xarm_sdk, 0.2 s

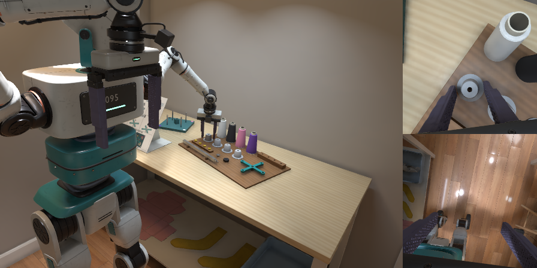R 410 -162 458, 0 0 -100, 0 -100 0, 128. L 16 760 39, -12 23 -97, 90 44 0, 54. Base. Camera 849 -547 701, -51 76 -39, 81 58 6
right.set_servo_cartesian([409.8, -162.3, 457.7, -179.9, 0.0, -0.1])
right.set_gripper_position(850)
left.set_servo_cartesian([16.4, 760.1, 38.8, -179.9, -15.0, 116.4])
left.set_gripper_position(361)
base.move(0.0, 0.0, 0.0)

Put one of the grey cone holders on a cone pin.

left.set_servo_cartesian([16.4, 760.4, 37.3, -179.9, -15.0, 116.4])
base.move(-0.1, 0.0, 0.0)
